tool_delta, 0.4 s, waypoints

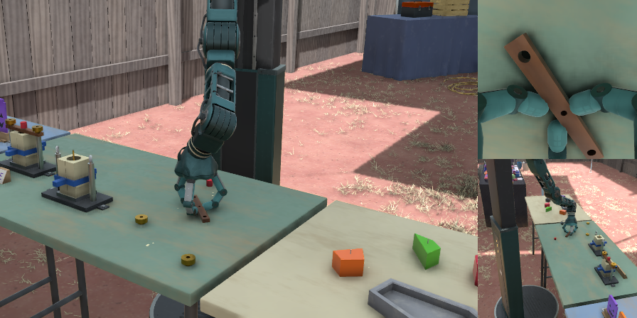R -89 558 1242, 0 100 0, 72 0 -70, 21, tips 0 -18 136, 18 11 136, -15 9 135. Base. Camera 555, 1 32 95, 100 -2 0

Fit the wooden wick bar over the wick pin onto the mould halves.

R499498486500500500485t500502499i495496498m504498498 B500500500
